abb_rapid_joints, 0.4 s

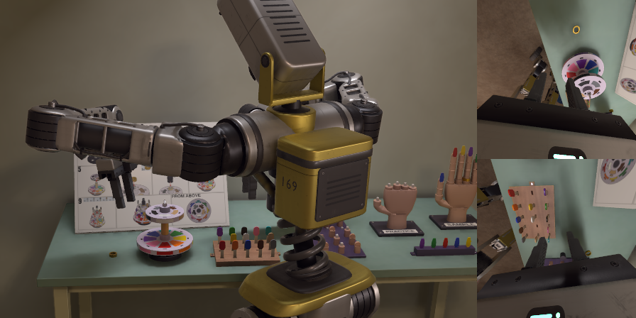R joints 96 43 -105 123 -92 78 7, 353 -139 158, 0 0 -100, 95 -31 0, 40. L joints 100 49 -106 102 106 -81 83, 414 200 183, -17 -11 -98, 56 -83 0, 39. Torso joints 434. Base. Camera -931 851 774, 76 -57 -31, -59 -81 3
T_ROB_R: MoveAbsJ [95.9,43.3,-105.2,122.5,-92.4,78.1,7.0], vmax, fine, tool0;
T_ROB_R: g_MoveTo 39.8;
T_ROB_L: MoveAbsJ [99.6,48.9,-106.4,101.8,106.5,-81.1,83.3], vmax, fine, tool0;
T_ROB_L: g_MoveTo 38.9;
Set_torso [433.7];
Set_base [0.0,0.0,0.0];

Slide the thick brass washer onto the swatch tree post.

T_ROB_R: MoveAbsJ [96.2,52.1,-107.1,127.1,-94.4,78.2,-4.5], vmax, fine, tool0;
T_ROB_L: MoveAbsJ [88.3,43.2,-107.5,81.2,109.7,-72.7,81.5], vmax, fine, tool0;
Set_torso [432.9];
Set_base [-0.1,0.0,0.0];
